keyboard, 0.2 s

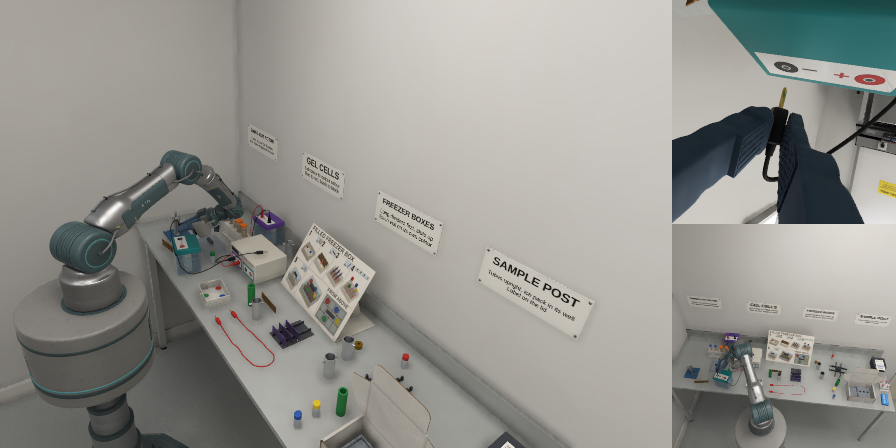R -595 882 1584, -90 43 -10, 10 -2 -99, 11. Base. Camera 1920, 4 45 89, 100 -8 0

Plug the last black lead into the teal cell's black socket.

> a3 f10 w3 x11
